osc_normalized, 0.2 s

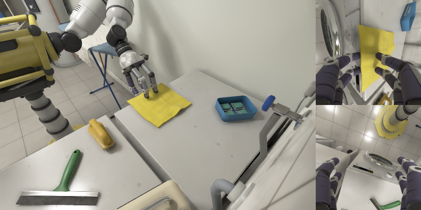R 568 -163 964, 0 0 -100, -48 88 0, 202, tips 30 -117 235, 29 116 235, -29 116 235, -29 -116 235. L 601 583 862, 70 8 -71, 70 9 71, 48, tips 29 37 235, 29 -37 235, -29 -37 235, -29 37 235. Camera 1188 292 1396, -62 37 -69, 54 84 -4

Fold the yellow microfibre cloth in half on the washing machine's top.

[0.000, 0.000, 0.000, 0.000, 0.000, 0.000, -1.00, 0.000, 0.000, 0.000, 0.000, 0.000, 0.000, 0.000, 0.000, 0.000, 0.000, 0.000, 0.000, -0.016, 0.000, 0.006, 0.000, 0.000, 0.000, 0.63, 0.000, -0.025, 0.000, 0.000, 0.025, 0.000, 0.000, 0.029, -0.001, 0.000, -0.029, 0.000]
